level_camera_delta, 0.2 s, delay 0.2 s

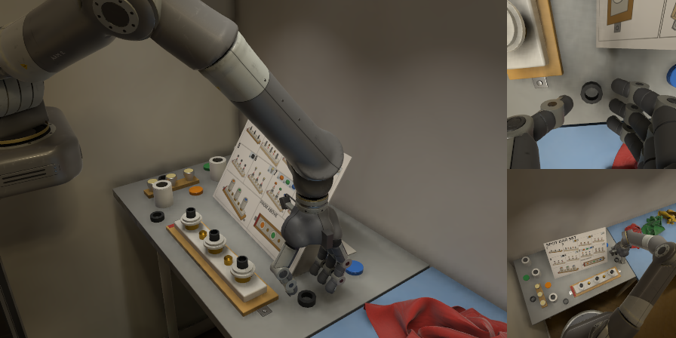R 100 606 707, 0 100 0, 90 0 43, 50, tips 0 -38 176, 30 35 178, 0 35 178, -30 35 178. Camera 664, -1 45 90, 100 2 0

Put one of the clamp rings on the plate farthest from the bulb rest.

R500527500500500500501t500501500i500500500m500499500r500500500
